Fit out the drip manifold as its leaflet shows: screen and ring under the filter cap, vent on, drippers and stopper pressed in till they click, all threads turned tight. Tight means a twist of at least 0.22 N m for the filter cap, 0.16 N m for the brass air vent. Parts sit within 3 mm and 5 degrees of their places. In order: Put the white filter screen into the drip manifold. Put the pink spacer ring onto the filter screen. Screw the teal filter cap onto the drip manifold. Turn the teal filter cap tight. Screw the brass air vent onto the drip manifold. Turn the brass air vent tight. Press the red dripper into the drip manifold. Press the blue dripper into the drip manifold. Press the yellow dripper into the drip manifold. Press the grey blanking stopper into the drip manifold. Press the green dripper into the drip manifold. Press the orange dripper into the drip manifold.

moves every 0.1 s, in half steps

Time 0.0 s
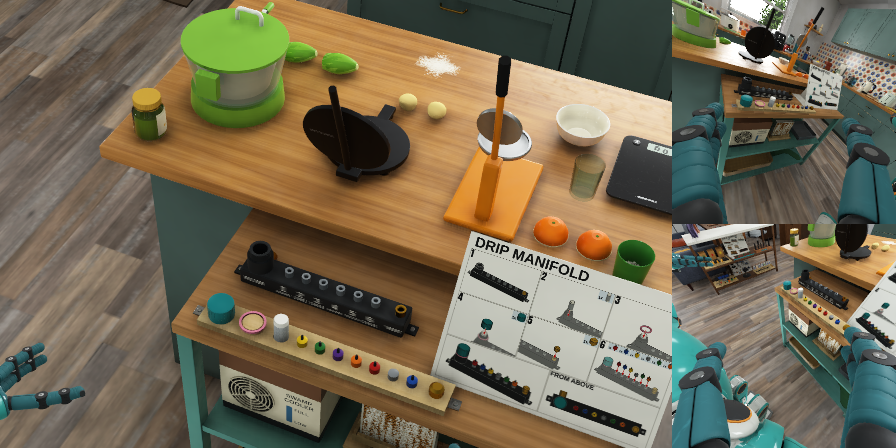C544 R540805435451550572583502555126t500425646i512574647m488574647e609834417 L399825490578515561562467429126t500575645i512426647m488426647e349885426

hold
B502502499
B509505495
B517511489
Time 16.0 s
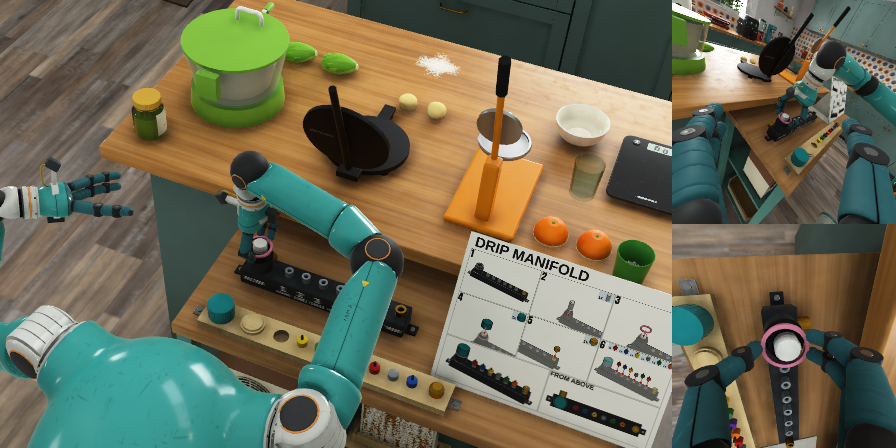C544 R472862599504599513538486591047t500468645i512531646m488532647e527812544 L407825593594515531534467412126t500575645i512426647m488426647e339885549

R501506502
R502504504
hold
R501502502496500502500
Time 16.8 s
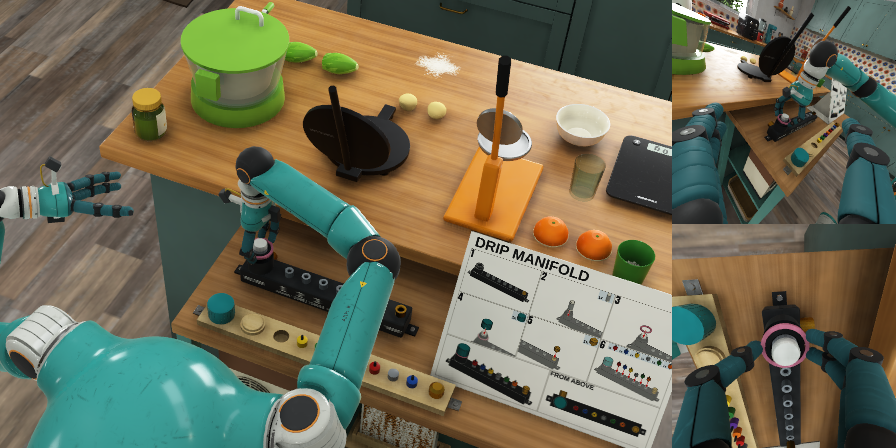C544 R472864600500600505539495592047t500468645i512531646m488532647e526814545 L407825593594515531534467412126t500575645i512426647m488426647e339885549

R500508500493500503500
R500514500
R500514500500500500500
R500512500
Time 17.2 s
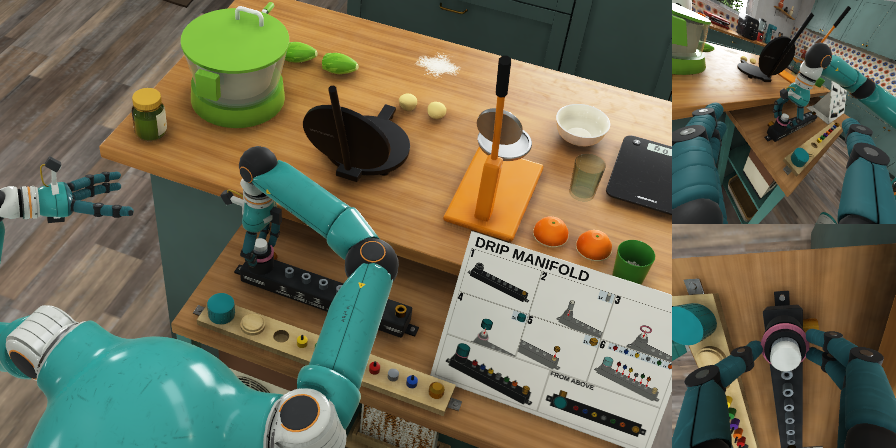C544 R472866600499600502539499592047t500468645i512531646m488532647e525816546 L407825593594515531534467412126t500575645i512426647m488426647e339885549

hold
R500502500
hold
hold
R500500500500498500500t500507499i500495499m500494499
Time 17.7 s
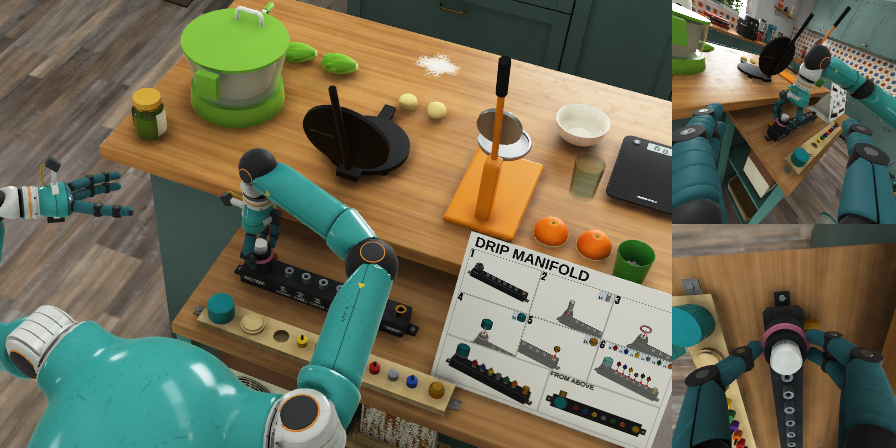C544 R472867599499600502539499592047t500468645i512531646m488532647e525816546 L407825593594515531534467412126t500575645i512426647m488426647e339885549

Rt500499500i500499500m500499500
Rt500499500i500502500m500502500
Rt500498500i500503500m500503500
Rt500497500i500504500m500504500
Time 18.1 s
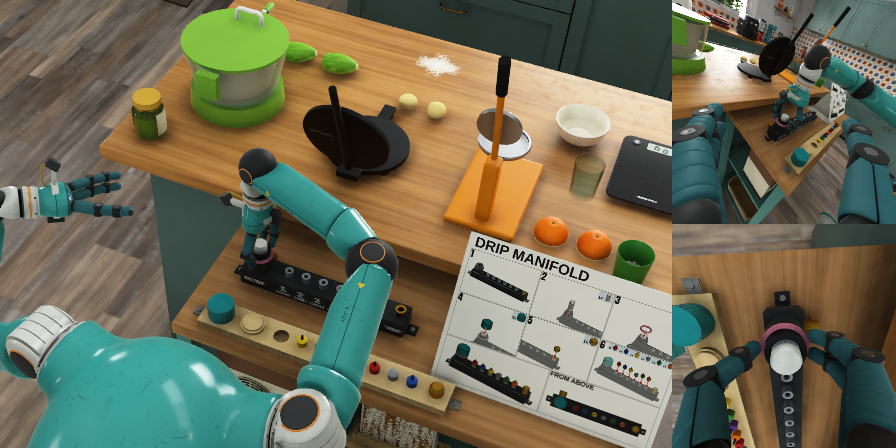C544 R472867599499600502538499593051t500466645i512533647m488534647e525816546 L407825593594515531534467412126t500575645i512426647m488426647e339885549

R500498500t500494500i500506500m500506500
R500480500
R499460498500498500500t500497500i500503500m500503500
R492442488500496500500
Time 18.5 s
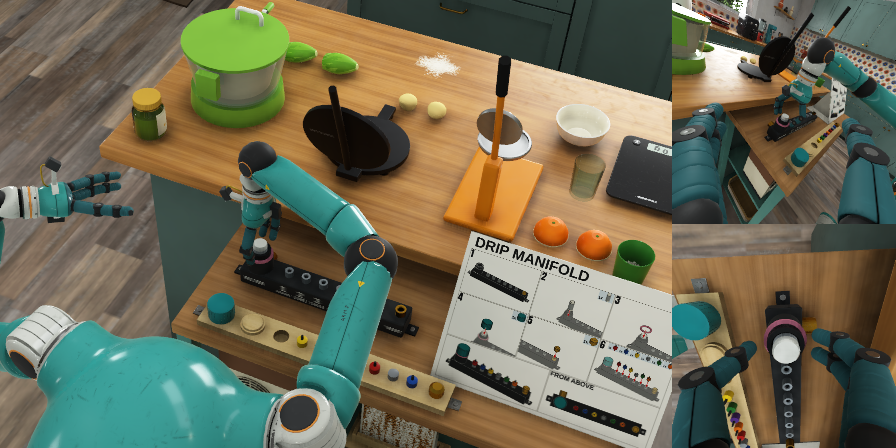C544 R472863599499600502537499593061t500461645i512538647m488539647e525814546 L407825593594515531534467412126t500575645i512426647m488426647e339885549

R481436473500492500500e493458494
R468464449499484498500
R457500429497474499500
R451522421497470499500
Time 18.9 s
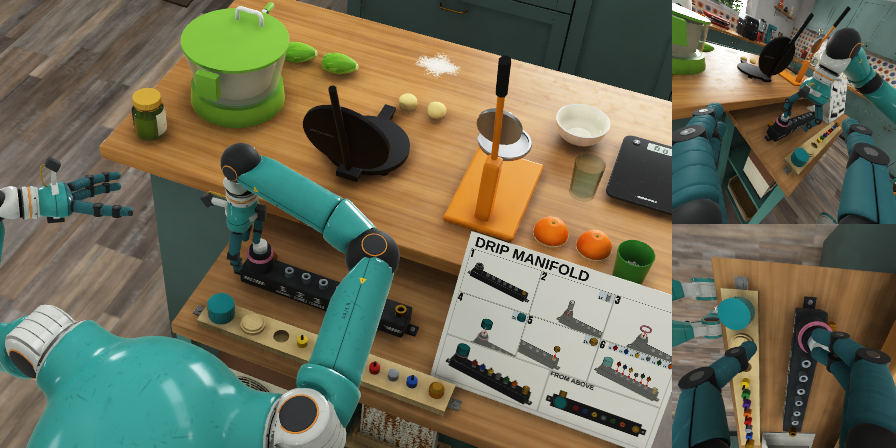C544 R464856587500600501523499597061t500461645i512538647m488539647e525809544 L407825593594515531534467412126t500575645i512426647m488426647e339885549

R449524420497472499500
R455530428497474499500
R463538442498478501500
R477544464498488501500
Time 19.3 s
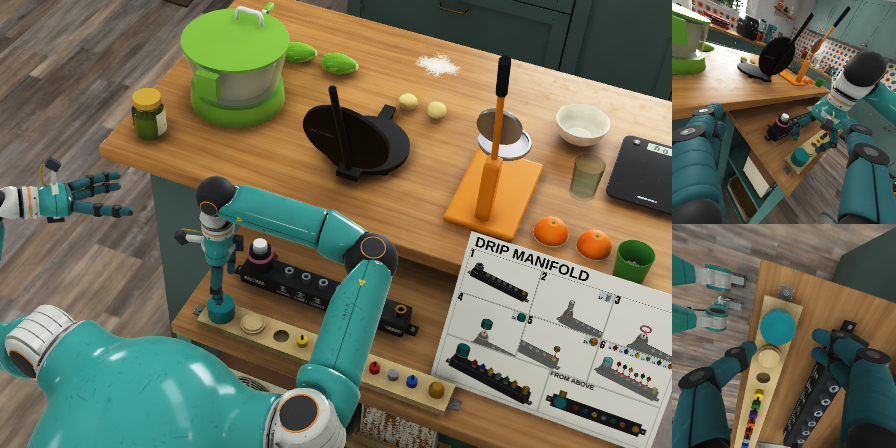C544 R455863572500600501505499600061t500461645i512538647m488539647e525812545 L407825593594515531534467412126t500575645i512426647m488426647e339885549

R491542484
R498526495
hold
hold
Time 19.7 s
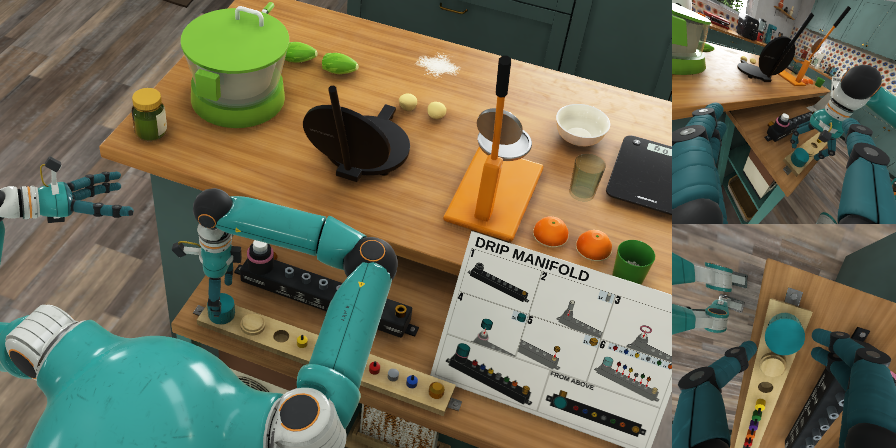C544 R454868571500600500505500600061t500461645i512538647m488539647e525815546 L407825593594515531534467412126t500575645i512426647m488426647e339885549

R501500502
R501502502
R500516500
R500528500
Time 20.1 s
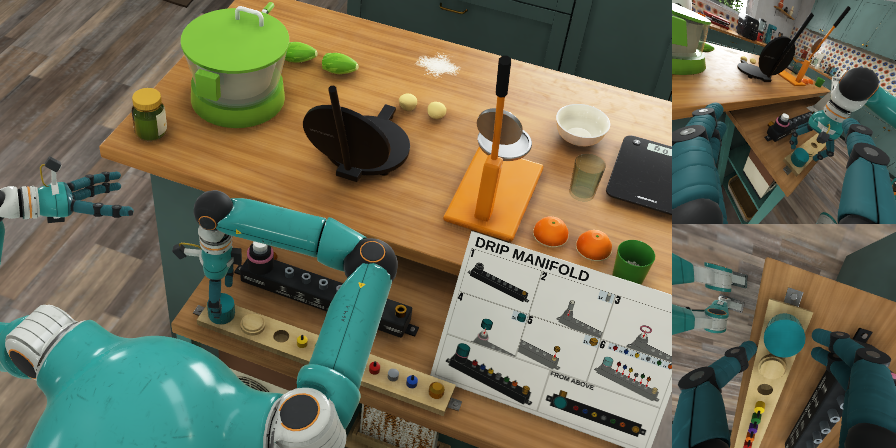C544 R455870571500600500505500600061t500461645i512538647m488539647e525816546 L407825593594515531534467412126t500575645i512426647m488426647e339885549

R500532500
R500528500t500504500i500496500m500496500
R500518500t500505500i500495500m500495500
R500508500t500505500i500495500m500495500
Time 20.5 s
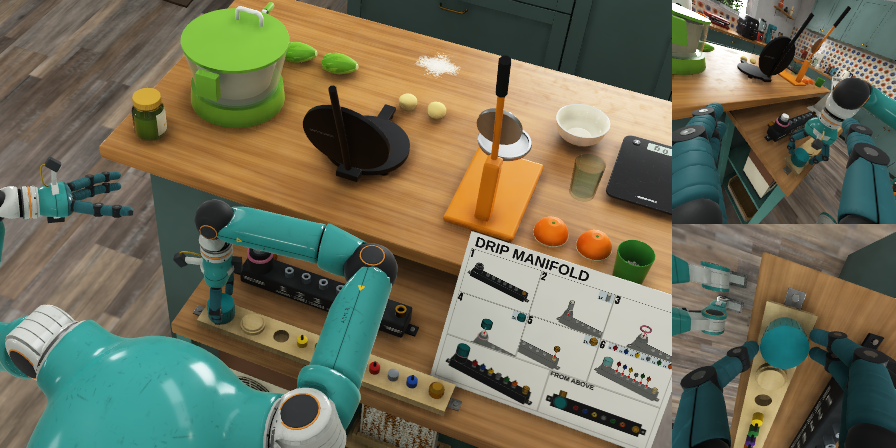C544 R455875571500600500505500600055t500464646i512535647m488536647e525819546 L407825593594515531534467412126t500575645i512426647m488426647e339885549

R500504500t500505500i500495500m500495500
Rt500505500i500495500m500495500
Rt500505500i500495500m500495500
Rt500501500i500499500m500499500
Rt500509498i500493499m500493499
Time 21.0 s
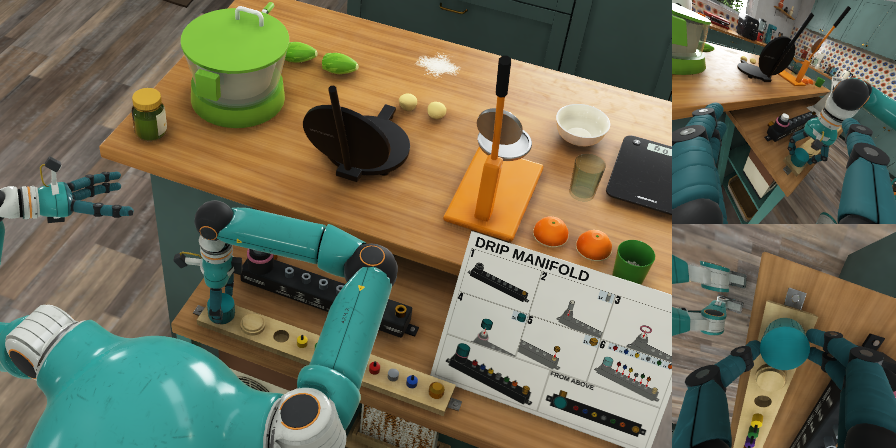C544 R455875571500600500505500600048t500467646i512532647m488532647e525819546 L407825593594515531534467412126t500575645i512426647m488426647e339885549

R500496500t500519495i500486497m500486497e504492498
R500482500t500525492i500481495m500481495e501482497
R500462500m500481495
R502436505t500525492i500480495m500479495
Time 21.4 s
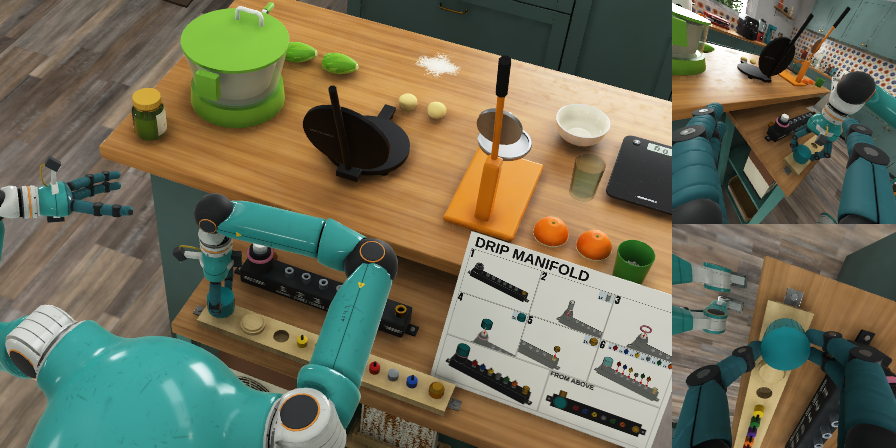C544 R455869571500600500505500600045t500469645i512531646m488531647e525816546 L407825593594515531534467412126t500575645i512426647m488426647e339885549

R508422512
R518418529m500479494
R529430546
R540452563
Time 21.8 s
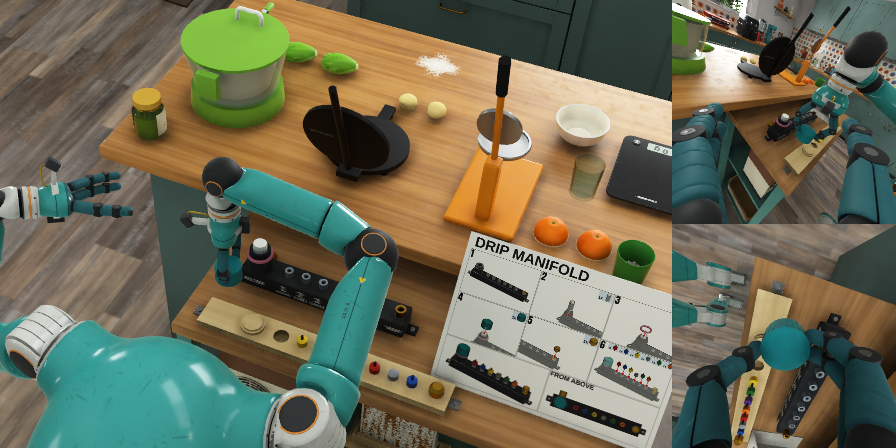C544 R460853579500600500505500600045t500469645i512531647m488531647e525808544 L407825593594515531534467412126t500575645i512426647m488426647e339885549

R546474573
R548490577
R547498575
R538500560
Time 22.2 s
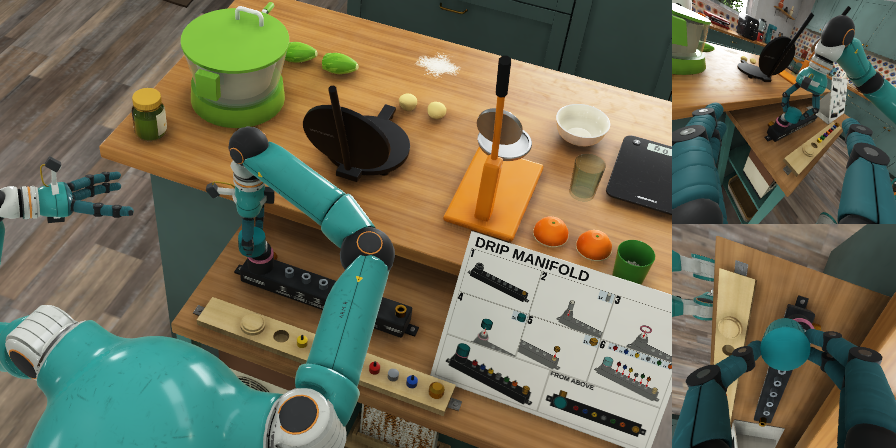C544 R470851596500600499505501600045t500469645i512531647m488531647e523808545 L407825593594515531534467412126t500575645i512426647m488426647e339885549

R527500540
R514500520
hold
hold
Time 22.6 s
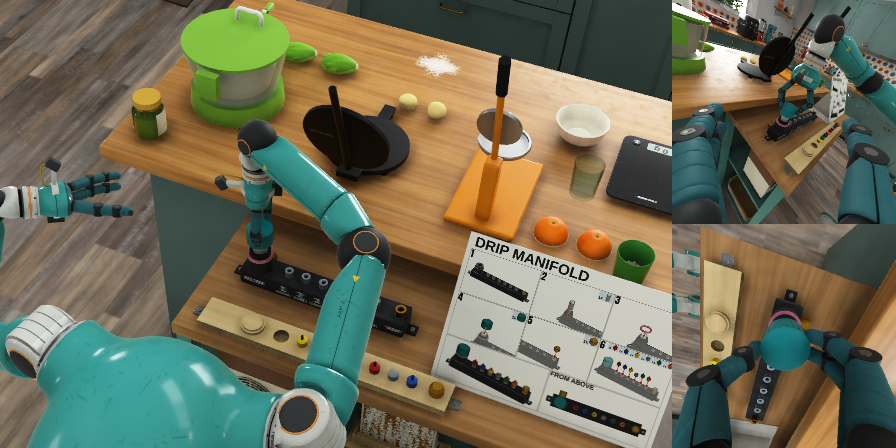C544 R472851599500600499505501600045t500469645i512531647m488531647e522808545 L407825593594515531534467412126t500575645i512426647m488426647e339885549

R500500500502500499500
hold
R500502500
R498512501
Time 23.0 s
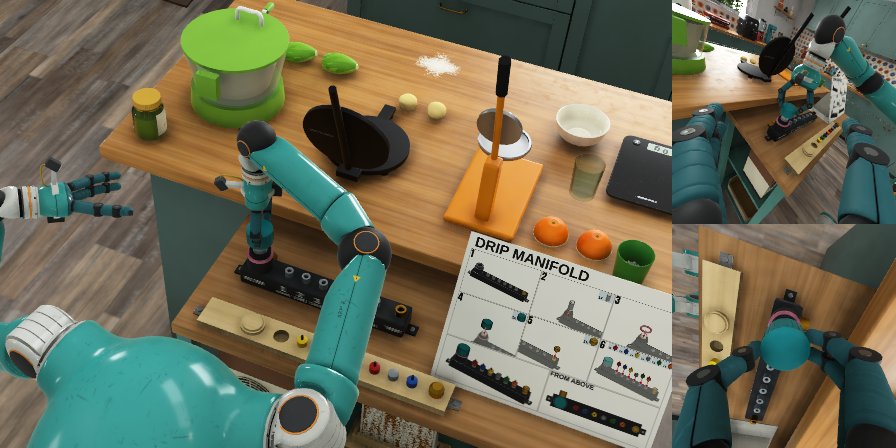C544 R472851599500600500504500600045t500469645i512531647m488531647e522808545 L407825593594515531534467412126t500575645i512426647m488426647e339885549

R498522501
R500526500
R500524500
R500520500
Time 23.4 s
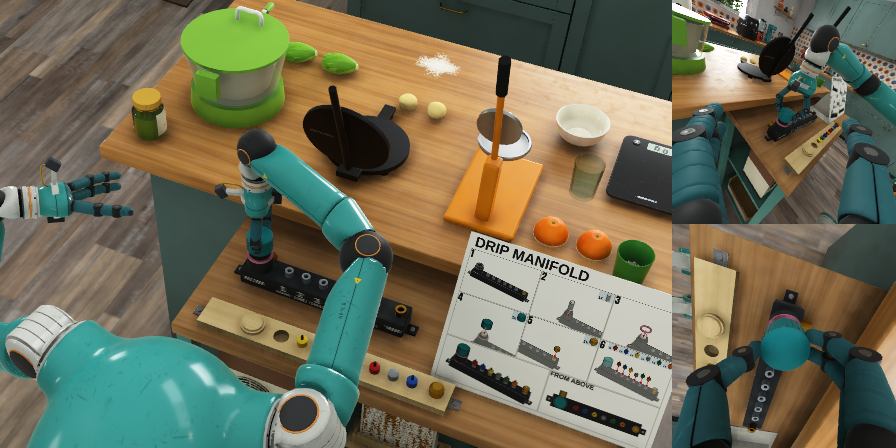C544 R472857600500600500505500600045t500469645i512531647m488531647e523811546 L407825593594515531534467412126t500575645i512426647m488426647e339885549

R500514500500506500500
R498506501500546500500
R498502501501588502500
R498502501501608502500
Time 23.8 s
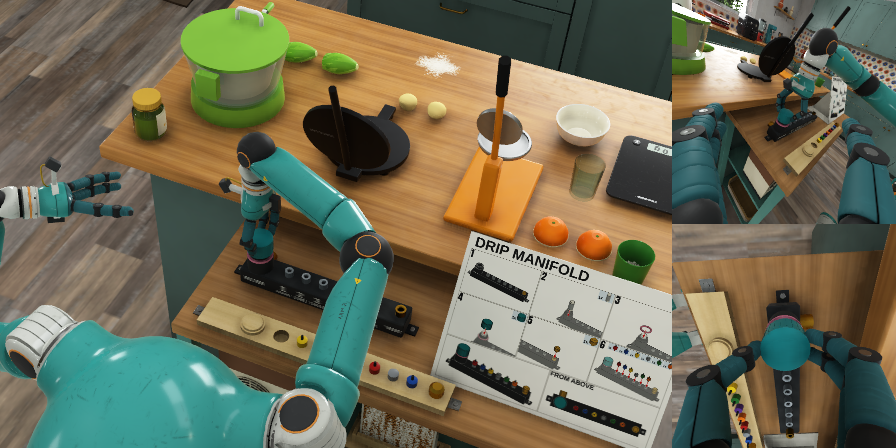C544 R472858600500600500547500588045t500469645i512530646m488531647e523811546 L407825593594515531534467412126t500575645i512426647m488426647e339885549

R498502501501610502500e497486499
R498502501499610503500
R498502501499612503500
R498502501498612501500
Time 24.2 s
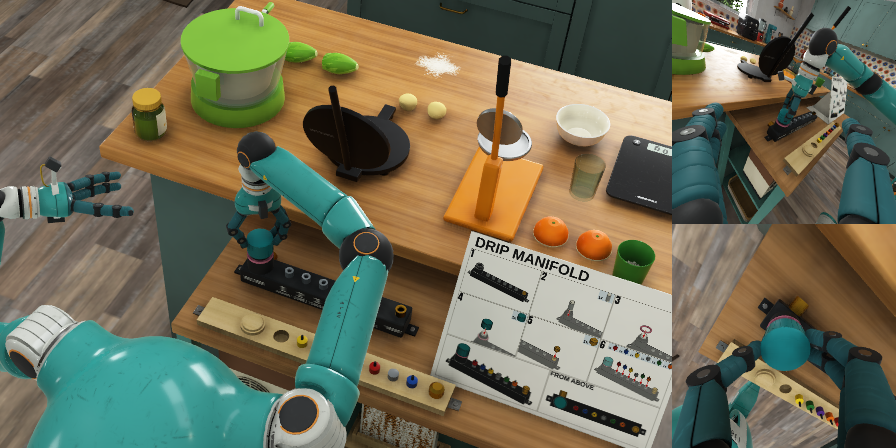C544 R472858600500600500597500523045t500469645i512531646m488531647e523809545 L407825593594515531534467412126t500575645i512426647m488426647e339885549

R498502501500610500500
R500502500501610502500
R500502500501610502500
R500502500499612503500
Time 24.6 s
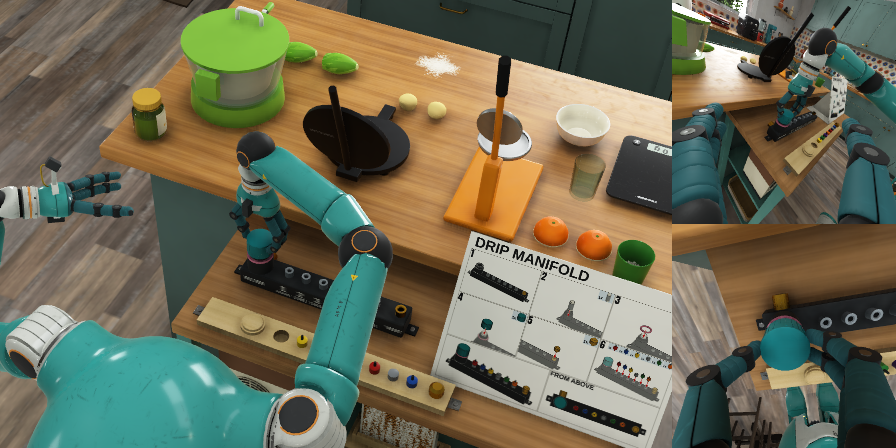C544 R472858600501600500582499443045t500469645i512530646m488531646e522808545 L407825593594515531534467412126t500575645i512426647m488426647e339885549

R500502500499612503500
R500502500501610502500
R500502500501610502500e500484496
R500502500501612502500
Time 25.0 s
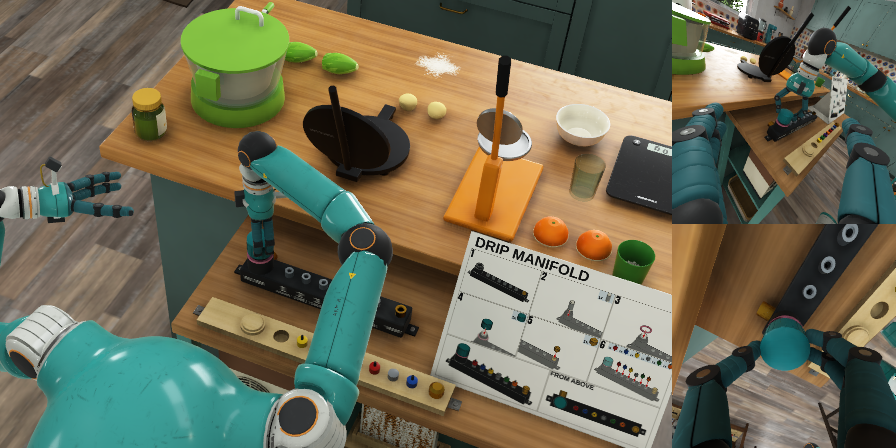C544 R472858600500600499512499401045t500469645i512530646m488531646e522805544 L407825593594515531534467412126t500575645i512426647m488426647e339885549

R499502498501612502500
R499502498501610502500
R499502498501610502500
R500502500500612500500
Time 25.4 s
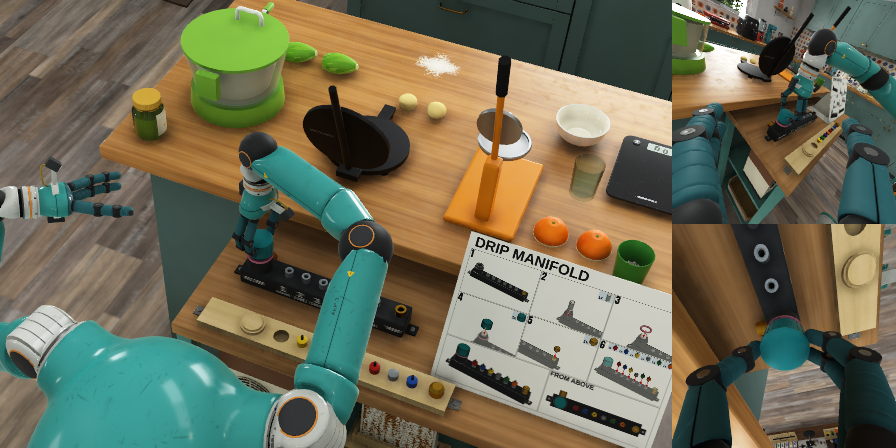C544 R472859600500600500442500419045t500469645i512530646m488531646e522803544 L407825593594515531534467412126t500575645i512426647m488426647e339885549

R500502500500612500500
R497502499501610502500
R499502498501610502500
R499502498500610500500
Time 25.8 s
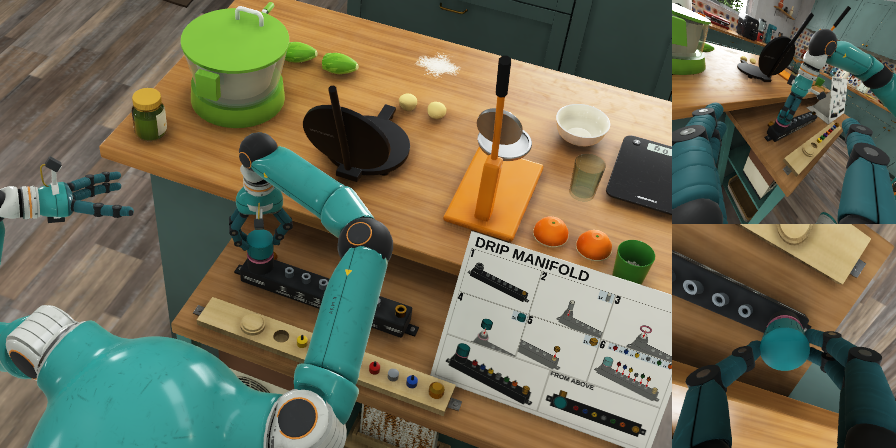C544 R472859600500600500400500500044t500469645i512530646m488531646e522800543 L407825593594515531534467412126t500575645i512426647m488426647e339885549

R498502501500604500500
R498502501501566502500
hold
R500502500500502500500
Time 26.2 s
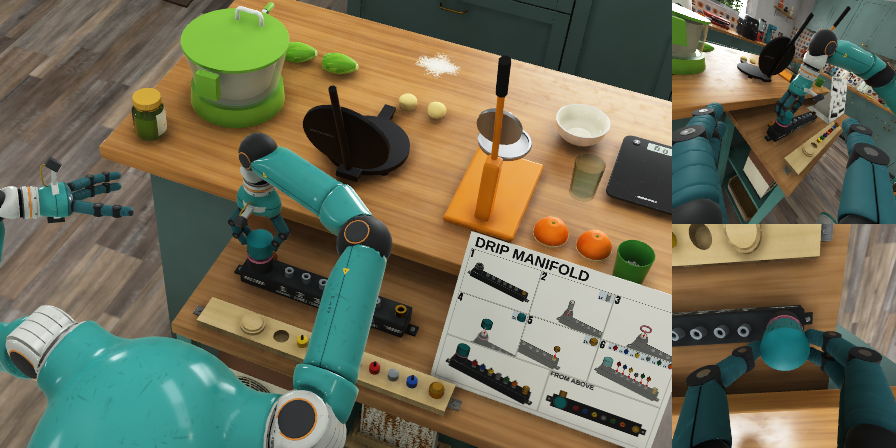C544 R472859600500600500408500538044t500469645i512530646m488531646e521798542 L407825593594515531534467412126t500575645i512426647m488426647e339885549

hold
Rt500519495i500486497m500485497
R500500500500498500500t500507499i500495499m500495499
R500500500500496500500t500499500i500501500m500501500
Rt500498500i500502500m500502500
R500500500500488500500t500497500i500503500m500503500
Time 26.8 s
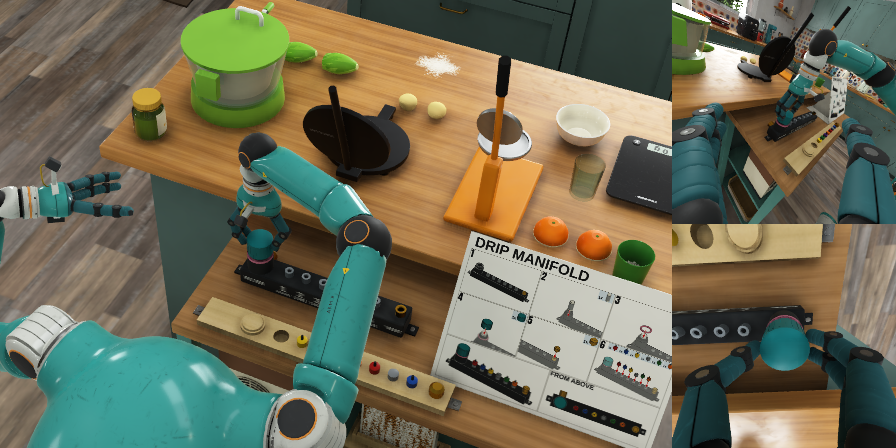C544 R472859600500600500407500537048t500467646i512532646m488532647e521798542 L407825593594515531534467412126t500575645i512426647m488426647e339885549

R500500500500450500500t500496500i500504500m500504500
R501500502499412498500
R501500502501394497500m500502500e498508505
R499500503502390499500
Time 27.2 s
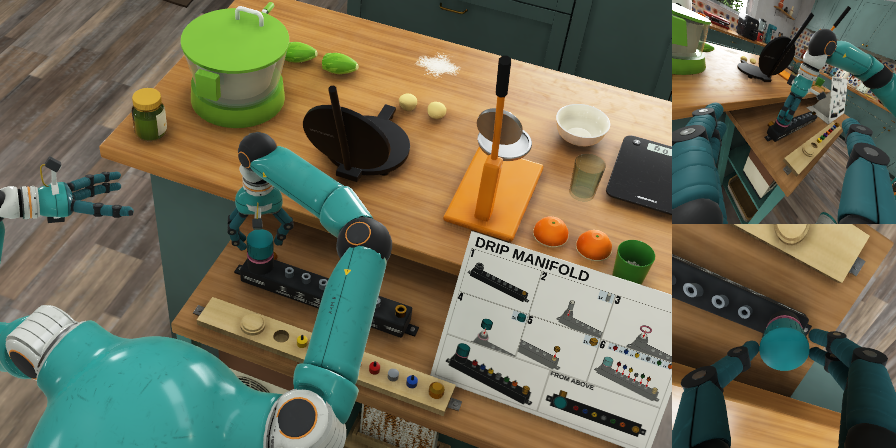C544 R472859600500600500400500492055t500463646i512535646m488536647e521800543 L407825593594515531534467412126t500575645i512426647m488426647e339885549

R501498502500390500500
R500500500499390498500
R498500501501390497500
R498500501499390498500
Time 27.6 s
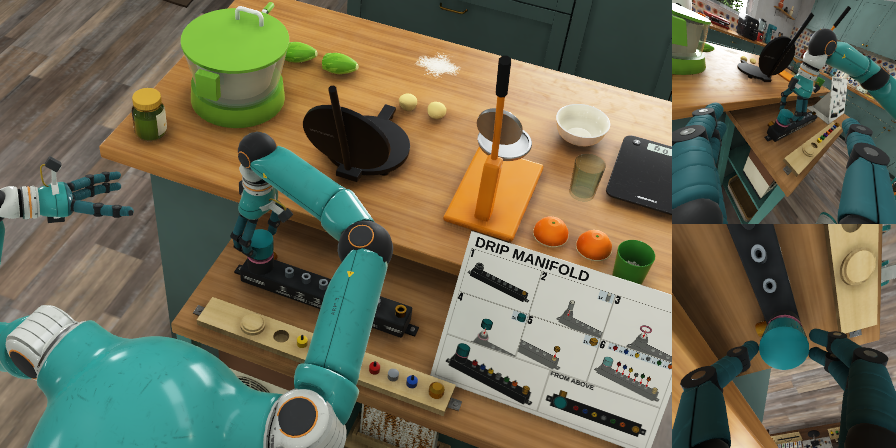C544 R472858600500600500448500415056t500463646i512536646m488536647e522803544 L407825593594515531534467412126t500575645i512426647m488426647e339885549

R498500501500388500500
R500502500500388500500
R500500500501390497500
R498500501501390497500
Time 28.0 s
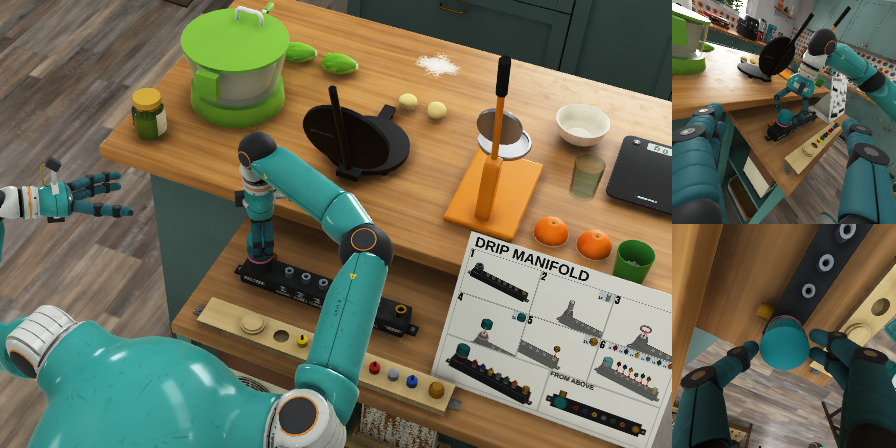C544 R472858600500600500529500404056t500463646i512536646m488536647e522806545 L407825593594515531534467412126t500575645i512426647m488426647e339885549

R498500501500390500500
R498500501500390500500
R500500500501390497500
R499500498499390498500e498502501
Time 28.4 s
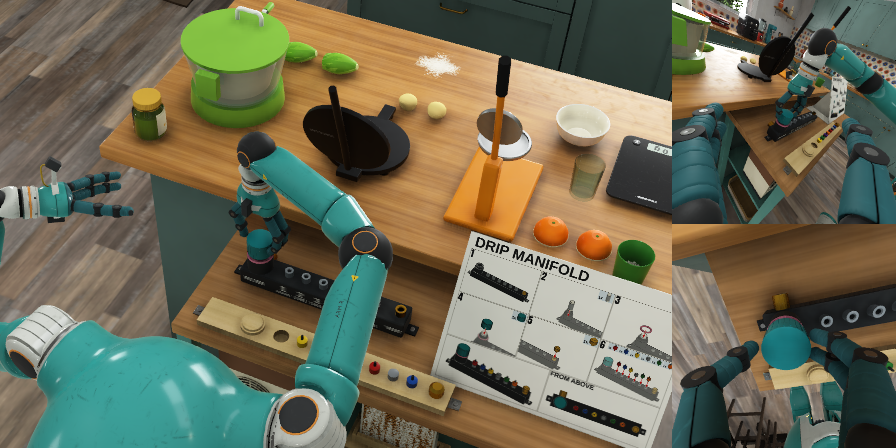C544 R472858600500600500591500458056t500463646i512536646m488536647e522809545 L407825593594515531534467412126t500575645i512426647m488426647e339885549

R499500498499390498500
R499500498500390500500
R499500498500390500500
R500500500502390499500
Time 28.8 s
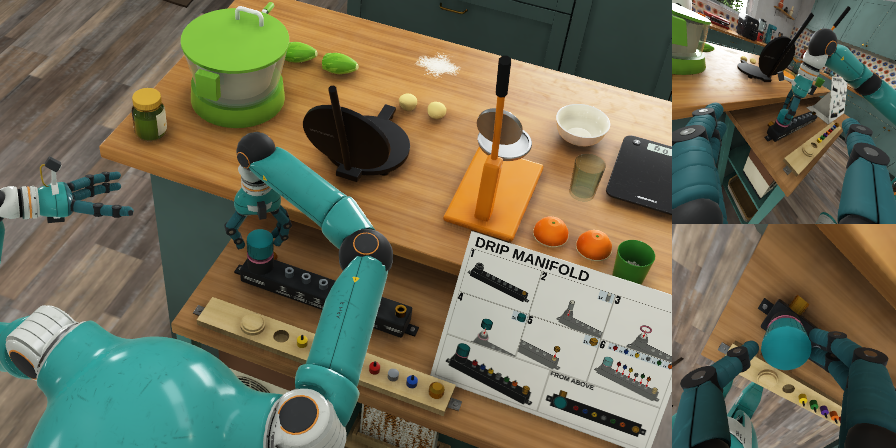C544 R472859600500600500592500540056t500463646i512536646m488536647e523810545 L407825593594515531534467412126t500575645i512426647m488426647e339885549

R500500500501390497500
R502500499499390498500t500504500i500496500m500496500
R502500499499390498500t500505500i500495500m500495500
R502500499500398500500t500505500m500495500
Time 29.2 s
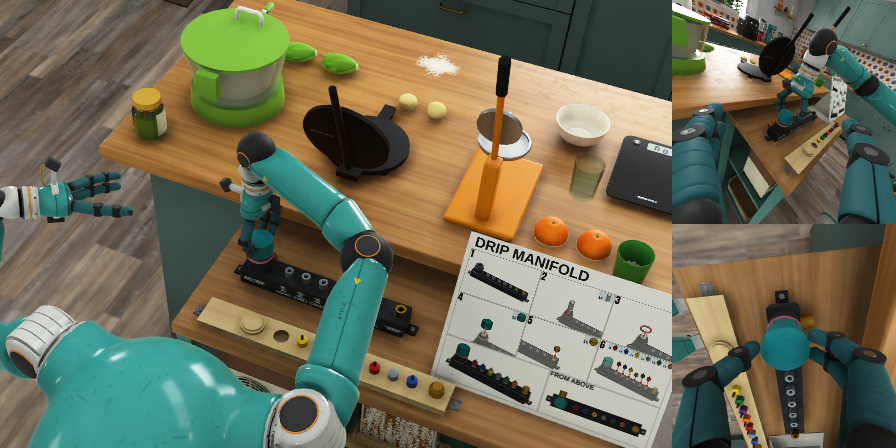C544 R472858600500600500532500595051t500465646i512533647m488534647e523812546 L407825593594515531534467412126t500575645i512426647m488426647e339885549

R500500500500436500500t500505500i500495500m500495500
Rt500502500i500495500m500499500
Rt500508498i500495499m500494499
R499500498500510500500t500516495i500489497m500488497
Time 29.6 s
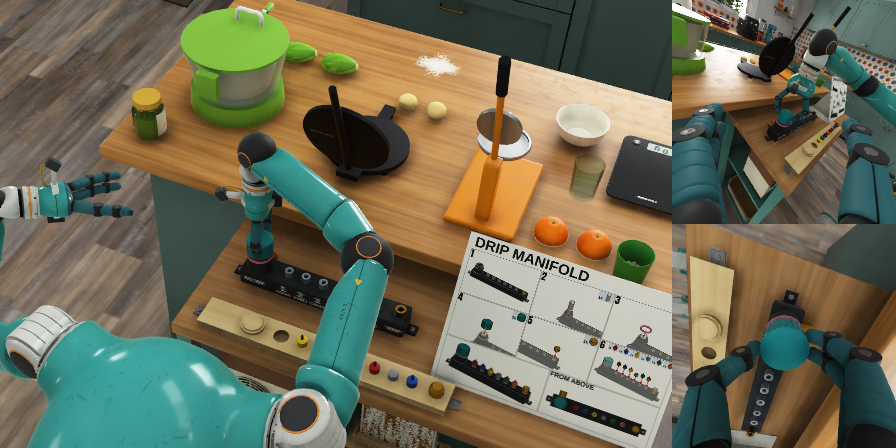C544 R472858600500600500504500600047t500467646i512531647m488532647e523812546 L407825593594515531534467412126t500575645i512426647m488426647e339885549

R497500499500548500500t500523493i500484496m500482496
R498500501500588500500i500484496
R498500501501606502500t500522494i500483496m500482496
R498500501501610502500e497488499
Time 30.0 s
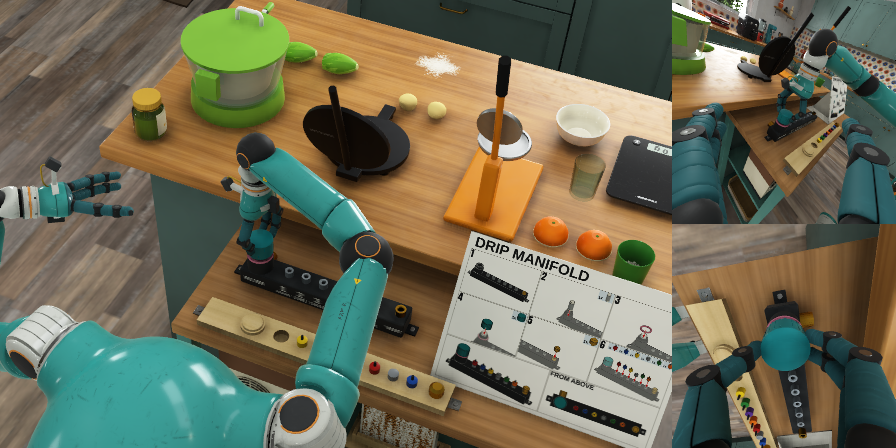C544 R472859600500600500557500582044t500470645i512530646m488531647e523812546 L407825593594515531534467412126t500575645i512426647m488426647e339885549

R500500500499612503500
R500500500499612503500
R500500500501610502500
R500500500501610502500
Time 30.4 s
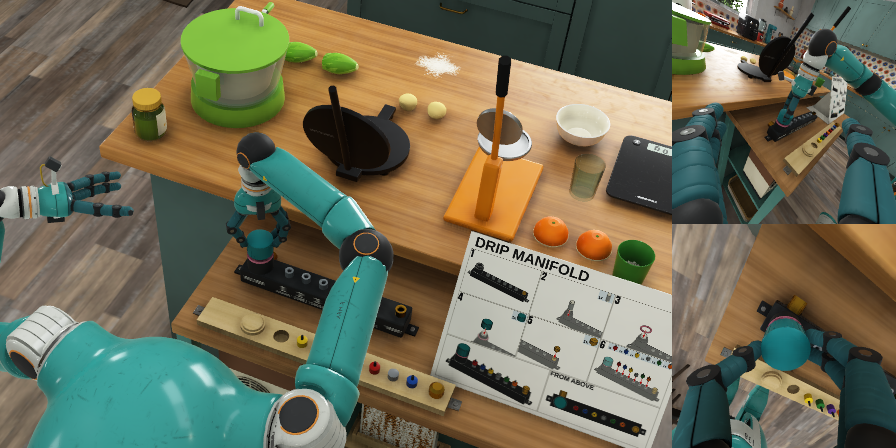C544 R472859600500600501599500512044t500470645i512530646m488531647e523809545 L407825593594515531534467412126t500575645i512426647m488426647e339885549

R500500500499612503500
R500500500499610503500
R500500500499610503500
R500500500499612503500e498484496
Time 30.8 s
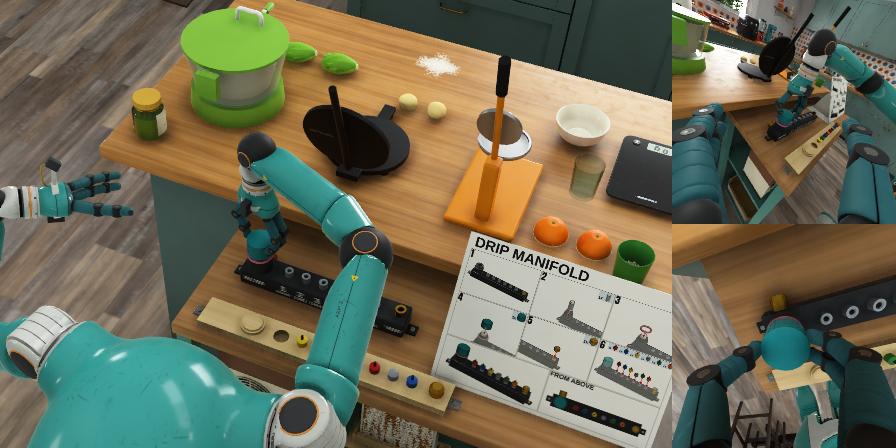C544 R472859600500600500575500434044t500469645i512530646m488531647e522808545 L407825593594515531534467412126t500575645i512426647m488426647e339885549

R499500498501612502500
R499500498501610502500
R499500498501610502500
R499500498501610502500
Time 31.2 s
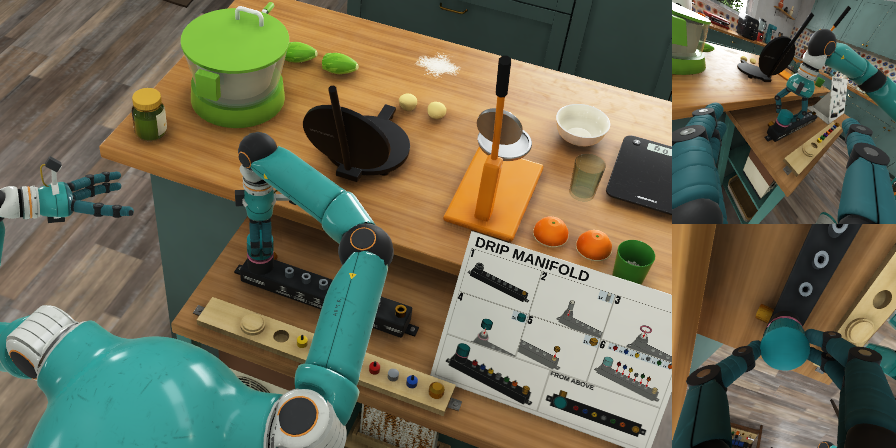C544 R472859600500600500501500400044t500469645i512530646m488531647e522805544 L407825593594515531534467412126t500575645i512426647m488426647e339885549

R497500499501610502500
R498500501501610502500
R498500501501612502500
R499500498500612500500
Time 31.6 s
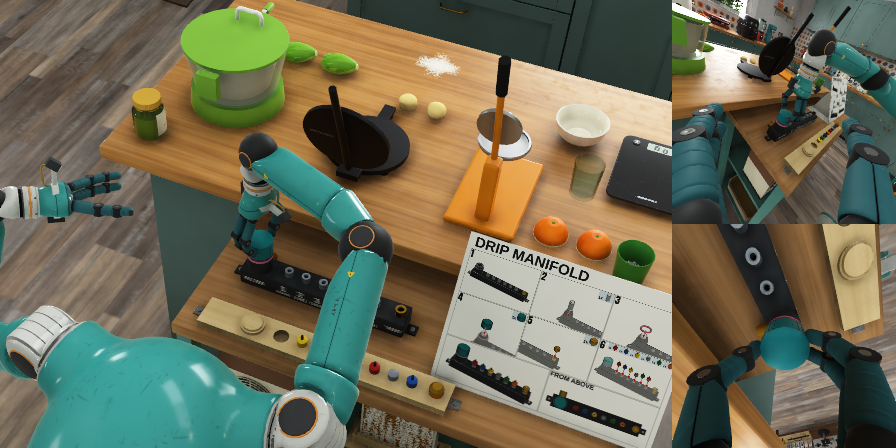C544 R472859600500600500426500433044t500469646i512530646m488531647e522803544 L407825593594515531534467412126t500575645i512426647m488426647e339885549

R499500498500610500500
R498500501501610502500
R498500501501610502500
R500500500500604500500e493480494
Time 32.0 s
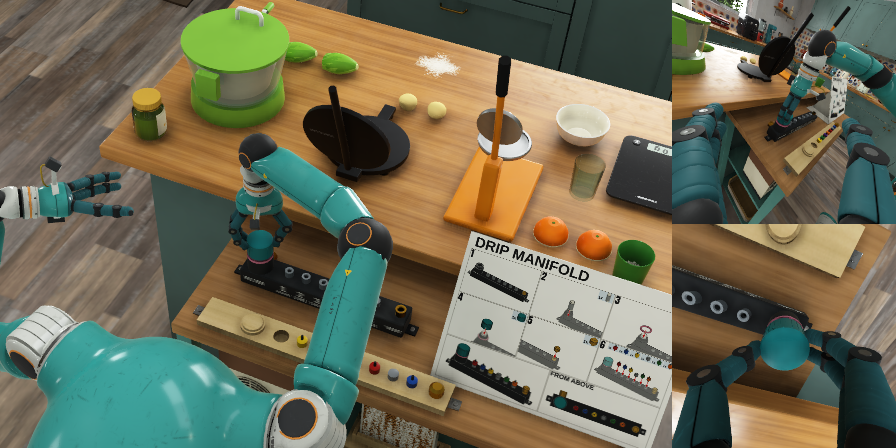C544 R472859600500600500400500500044t500469646i512530646m488530647e522800543 L407825593594515531534467412126t500575645i512426647m488426647e339885549

R498500501500564500500
R500500500500522500500
hold
hold
Rt500517495i500488497m500487497
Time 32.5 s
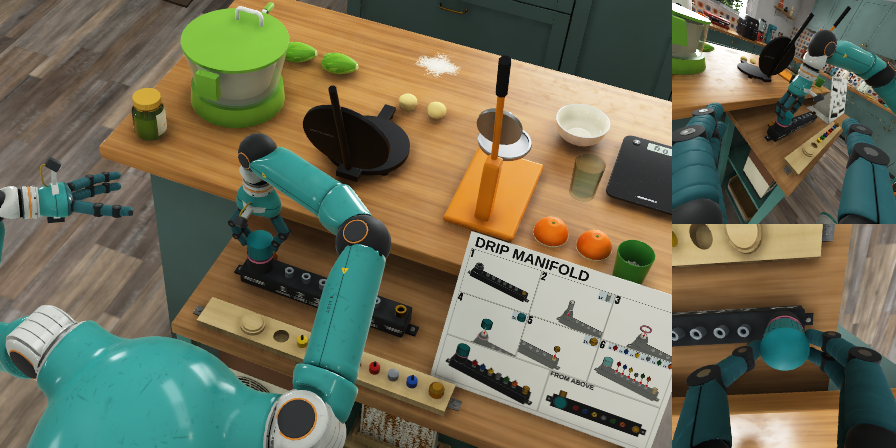C544 R472859600500600500407500538044t500469646i512530646m488531647e521798542 L407825593594515531534467412126t500575645i512426647m488426647e339885549

R500500500500498500500t500506499i500496499m500495499
R500500500500496500500t500499500i500501500m500501500
R500500500500488500500t500498500i500502500m500502500
R500500500500452500500t500497500i500503500m500503500
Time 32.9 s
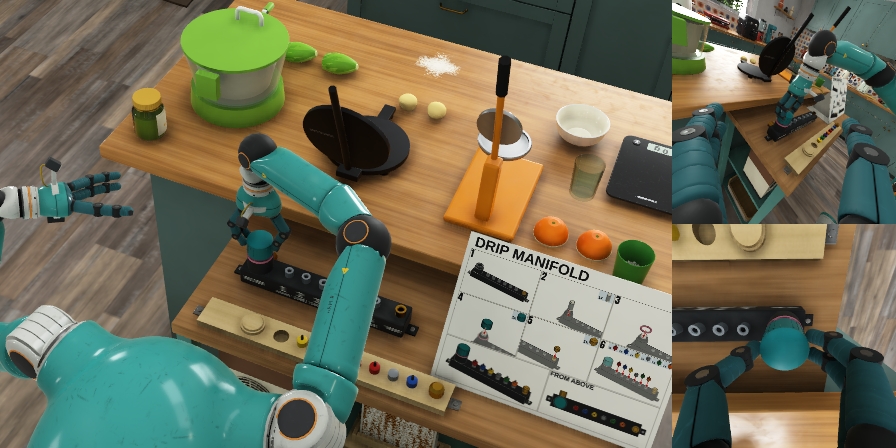C544 R472859600500600500406500534048t500467646i512531646m488532647e521798542 L407825593594515531534467412126t500575645i512426647m488426647e339885549

R501500502500412500500t500496500i500504500m500504500
R501500502502394499500t500496500i500504500m500504500
R498502501501390497500
R500500500501390497500t500499500m500501500
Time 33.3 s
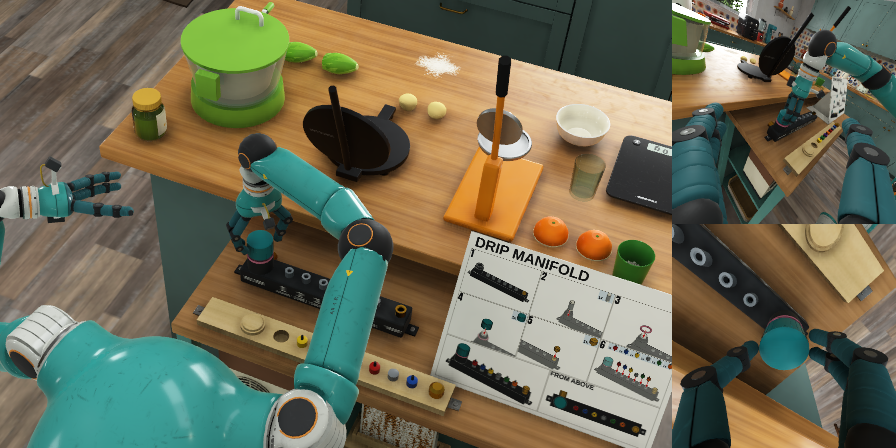C544 R472859600500600500408500461056t500463646i512535646m488536647e522802543 L407825593594515531534467412126t500575645i512426647m488426647e339885549

R499500503499390498500
R501500502499390498500
R500500500499390498500
R498500501500390500500
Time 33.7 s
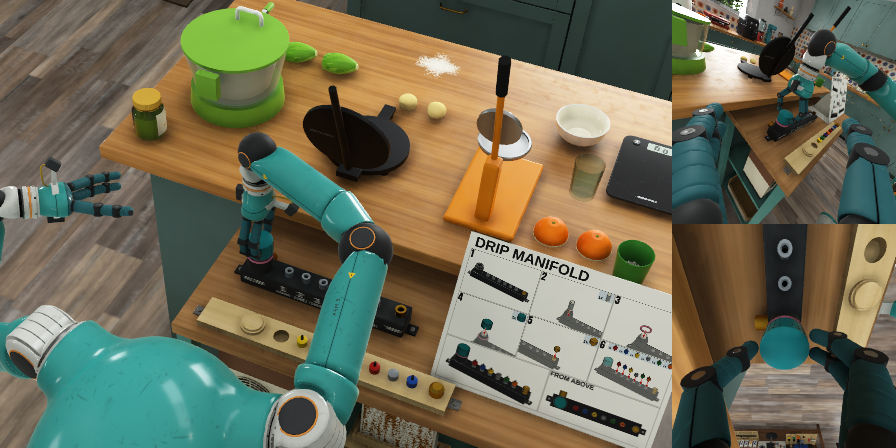C544 R472859600500600500477500403057t500463646i512536646m488536647e522805544 L407825593594515531534467412126t500575645i512426647m488426647e339885549

R498500501500390500500
R498500501502388499500
R498502501501388497500
R499500498499390498500
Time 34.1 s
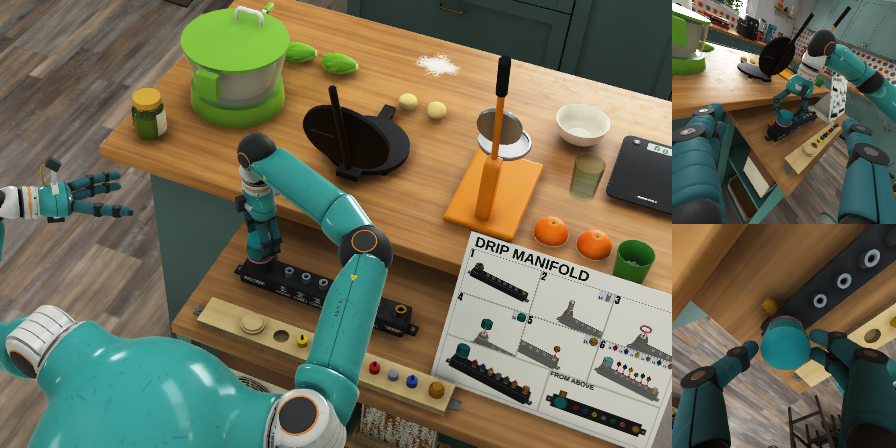C544 R472859600500600500558500418057t500463646i512536646m488536647e522807545 L407825593594515531534467412126t500575645i512426647m488426647e339885549

R497500499500390500500e502502499
R500500500502390499500
R500500500501390497500
R500500500499390498500
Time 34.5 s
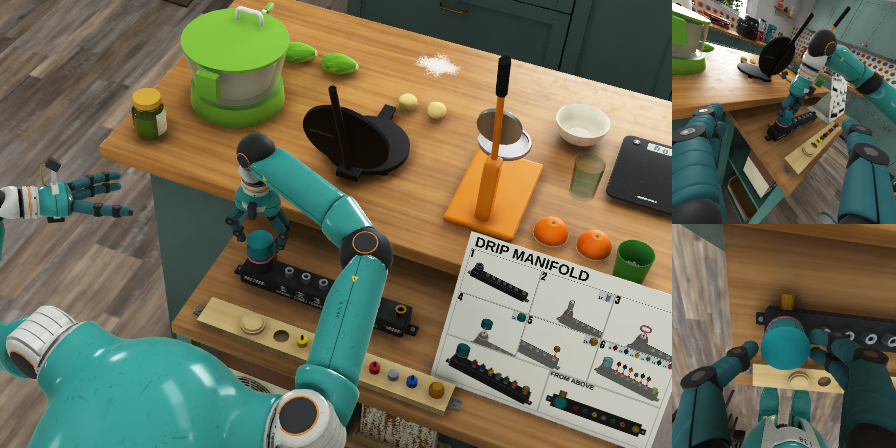C544 R472859600500600500599500488057t500463646i512536646m488536647e523809545 L407825593594515531534467412126t500575645i512426647m488426647e339885549

R499500498499390498500
R499500498500390500500
R499500498500390500500
R500500500499390498500
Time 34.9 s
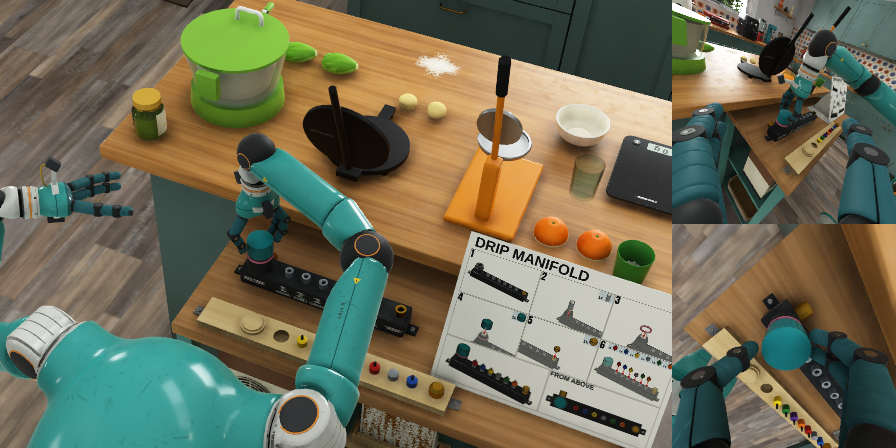C544 R472859600500600500575500566057t500463646i512536646m488536647e523811546 L407825593594515531534467412126t500575645i512426647m488426647e339885549

R502500499501390497500t500504500i500496500m500496500
R502500499500390500500t500505500i500495500m500495500
R502500499500398500500t500505500m500495500
R500500500500436500500t500505500i500495500m500495500
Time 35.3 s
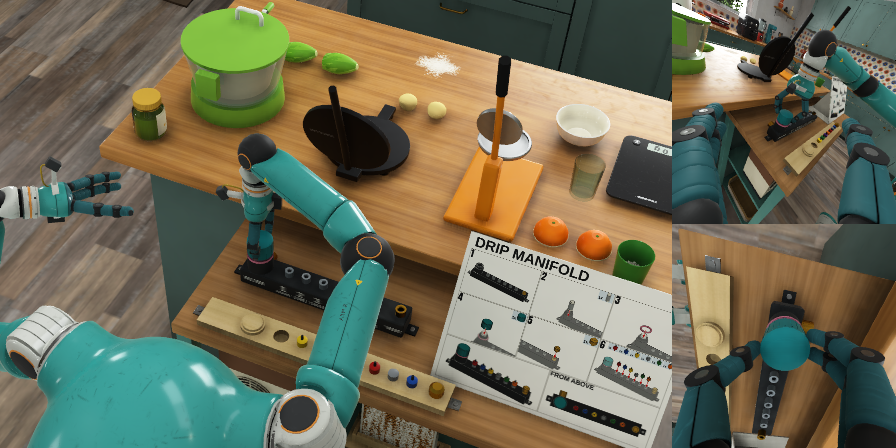C544 R472859600500600500508500600049t500467646i512532646m488532647e523813546 L407825593594515531534467412126t500575645i512426647m488426647e339885549

Rt500501500i500499500m500499500
Rt500509498i500494499m500494499
R500500500500510500500t500517495i500488497m500488497
R498500501500548500500t500523493i500483496m500483496
